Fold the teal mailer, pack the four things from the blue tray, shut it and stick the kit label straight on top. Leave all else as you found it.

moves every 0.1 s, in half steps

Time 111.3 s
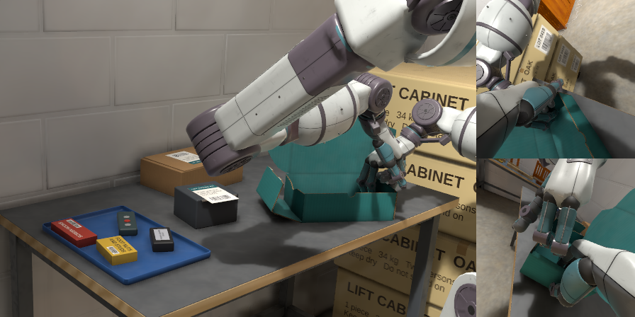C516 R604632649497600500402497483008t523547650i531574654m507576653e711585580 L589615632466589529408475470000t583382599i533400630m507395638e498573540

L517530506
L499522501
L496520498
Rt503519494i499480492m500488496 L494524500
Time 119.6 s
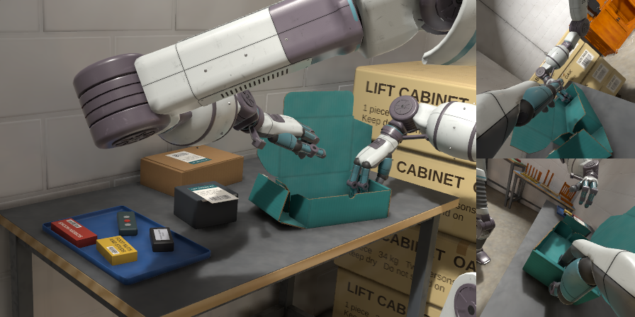C516 R596633651497600498412496452003t522546652i530570653m506569653e698581591 L533601609514588546418536455000t583382599i533400630m507395637e459543474

Le512522492
Le522542485
Le527552483
L500500500500498500500e529554484
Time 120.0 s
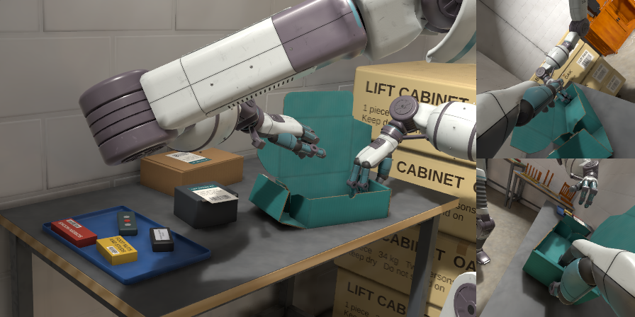C516 R596633651497600498412496452003t522546652i530570653m505570653e698581590 L533601609514588546418537456000t583382599i533400630m507395637e462550471

Le533556483
Le537560484
Le543560487
Le547564489
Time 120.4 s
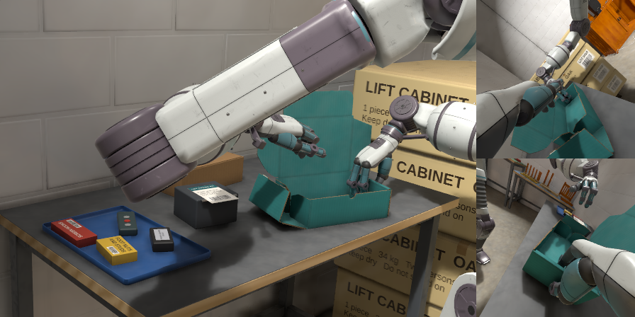C516 R596633651497600498412496452003t522546652i530570653m505570653e698581591 L533601609514588546419537455000t583382599i533400630m507395637e470562468

R500498500 Le551564490
L500502500e554568493
Le558566498
Le562566499
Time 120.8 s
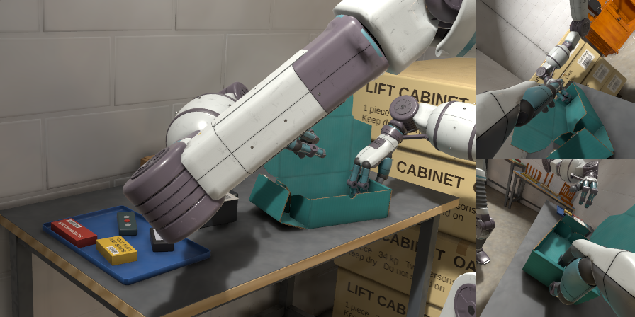C516 R596633651497600498412496452003t522546652i530570653m505570653e698582591 L533602609514588546419537455000t583382599i533400630m507395637e481576466

Le554554502
hold
hold
hold
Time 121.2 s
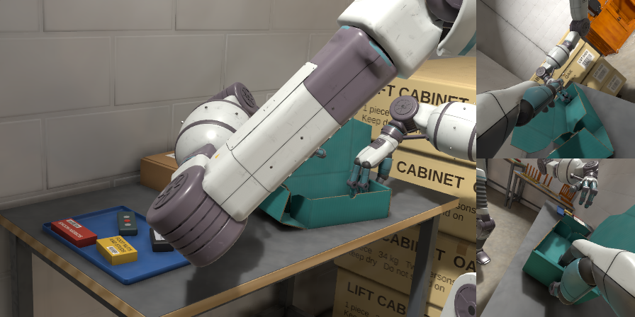C516 R597633651497600498413496452003t522546652i530570653m505570653e698581591 L533601609514588546418537455000t583382599i533400630m507395637e488583466

hold
hold
Lt501501500i500500501
Lt511517511i499496510m500498502
Rt500528488 Lt512553534i498486521m499492508
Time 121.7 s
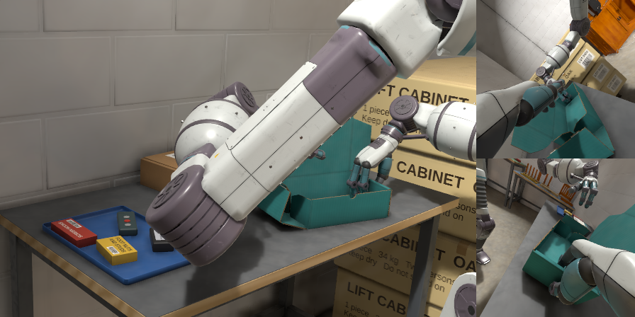C516 R596633651497600498413496452003t522546652i530570653m505570653e698581591 L533601609514588546418537455000t589390604i533397636m507394639e488583466

Lt487589551i497476522m499485513
Lt438609543i498473511m499479514
Lt429583523i498490504
Lt452548503i499498500m500491503
